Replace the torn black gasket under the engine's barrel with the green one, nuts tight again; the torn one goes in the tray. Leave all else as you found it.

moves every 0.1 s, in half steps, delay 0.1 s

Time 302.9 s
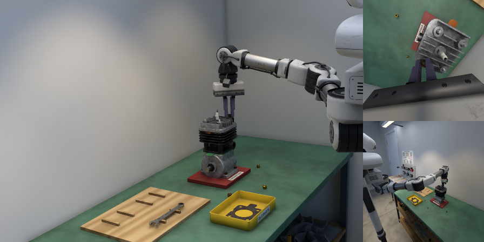C514 R539610693501600500401501513012e609569640

R500500500500614500500
R500500500500614500500
R500500500500614500500
R502502500500614500500
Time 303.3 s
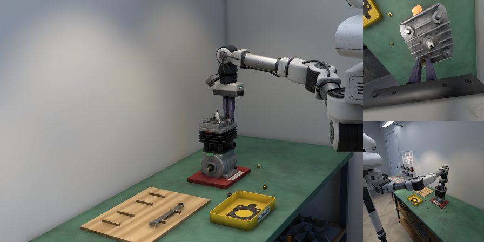C514 R539610693501600500443500582012e609568640

R502502500500614500500
R502502500500614500500e502500500
R502502500500614500500
R502502500500614500500
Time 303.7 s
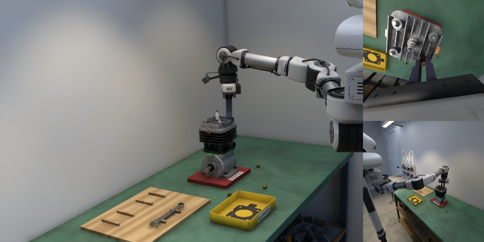C514 R539610693501600500522500597012e609567639

R502502500500614500500
R502502500500614500500
R502502500500614500500
R502502500500614500500
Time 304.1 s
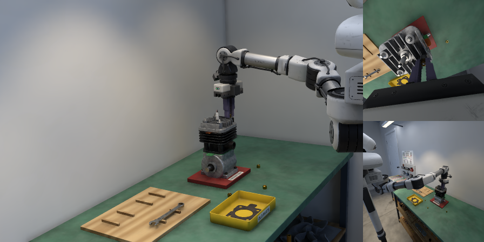C514 R539610694501600500587499549012e609565639

R500502500500614500500
R500502500500614500500
R500502500500606500500
R500502500500568500500
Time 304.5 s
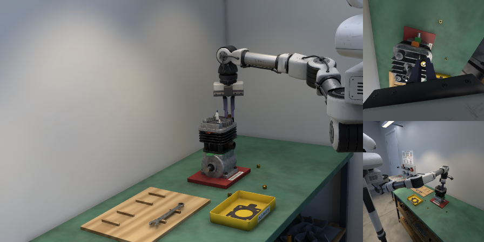C514 R539610694501600500595499469012e609563638

hold
hold
hold
R500502500500542500500
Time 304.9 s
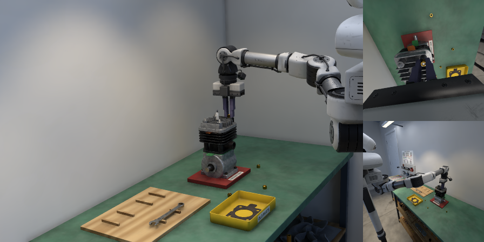C514 R539610694501600500587499451012e609562638

R500502500500580500500
R500502500500580500500
R500502500500560500500
R500502500500534500500
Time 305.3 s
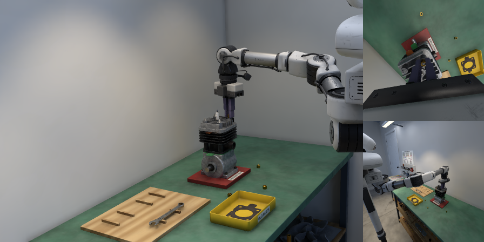C514 R539610694501600500556500417012e609561638

hold
hold
R500502500500522500500
R500502500500542500500
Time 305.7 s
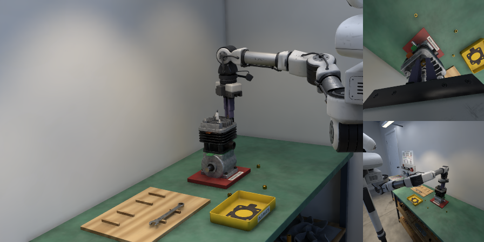C514 R539610693501600500547500412012e609560638

R500500500500550500500
R500500500500546500500
R500500500500530502500
hold
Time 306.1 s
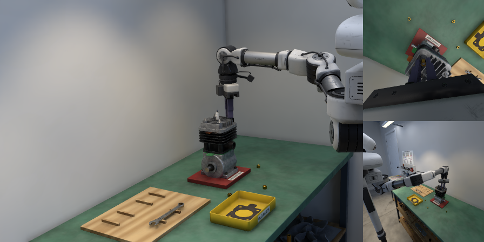C514 R539610693501600500517500401014e609559637

hold
R500500500500500500510
R500500500500500500506
hold
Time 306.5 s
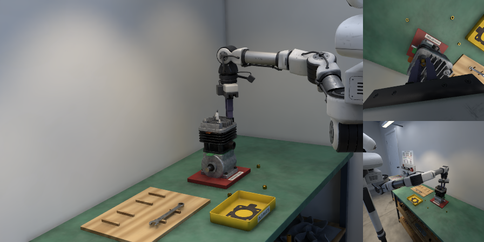C514 R539610693500600500515500401019e609559637

hold
R500496500500498500500
R500472500500480500500
R499446494500458500504
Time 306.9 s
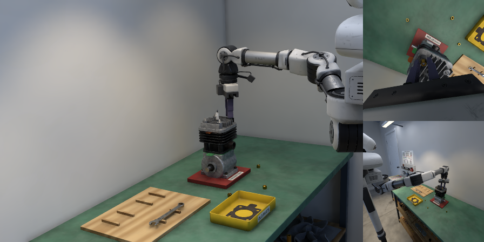C514 R539608694500600500520500402020e609559637

R495440464500434500500e509482493
R492454430500418500500
R488474401500410500500
R486492383500410500500
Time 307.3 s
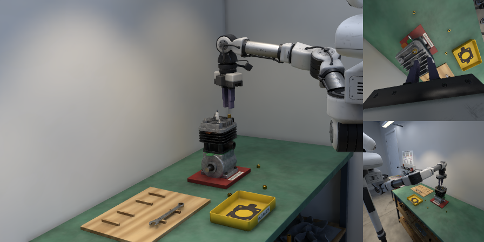C514 R538598681500600500569500428024e614555635

R485500375500408500500
R485504375500408500500
R486514385500410500500
R487528399498410500500
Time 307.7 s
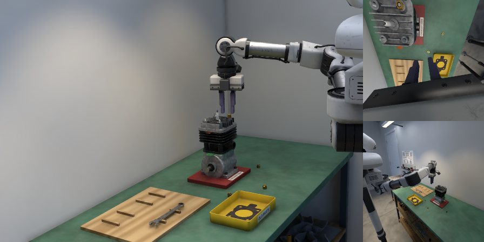C514 R534599655500600501599501486024e621555634

R491550420498408498500
R493572442498408498500
R495594466498410500500
R499612486498410500500
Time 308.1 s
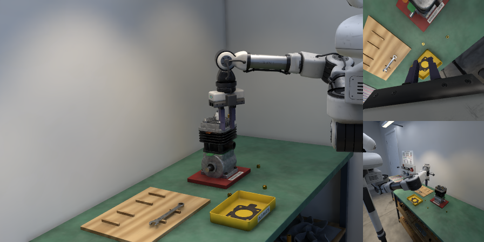C514 R533613642500600500586500551024e622565638

R500624496500408500500
R500626500500408500500
R500626500500410500500
R500624500500412500500
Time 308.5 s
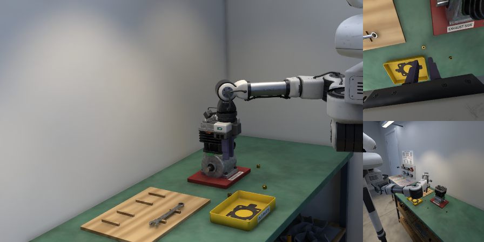C514 R533640642501600500536500593024e622581640

R500614500500422502500
R500594502500440502500
R500556500500466500500e502532500
Re500516500
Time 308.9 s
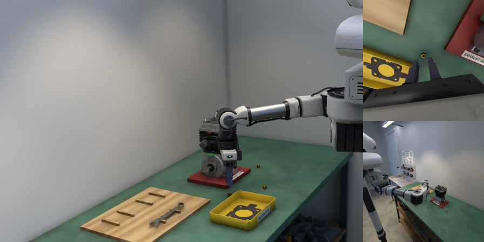C514 R533660642501600500493500600024e622592641

hold
hold
hold
hold
R500516502500500500496
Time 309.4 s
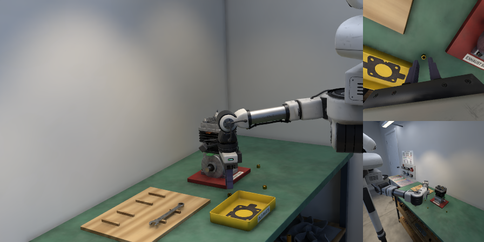C514 R533660642501600500492500600024e622592641

R500532502
R500540500
R500536500
R500524502
